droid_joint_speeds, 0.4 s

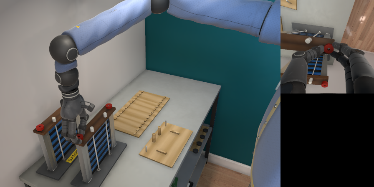R joints 98 8 -106 86 -75 9 69, 790 104 274, 0 0 -100, -15 99 0, 20, tips 0 -20 177, 15 24 178, -15 20 178. Torso joints 866. Base. Camera 217 637 907, 41 -75 -52, -88 -47 -2

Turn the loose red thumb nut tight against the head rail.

[-0.12, 0.02, 0.20, -0.02, -0.18, -0.14, 1.81, 0.97, 0.000, 0.000, 0.000, 0.000, 0.000, 0.000, 0.000, 0.000, 0.000, -0.005, 0.000, 0.000, 0.000]
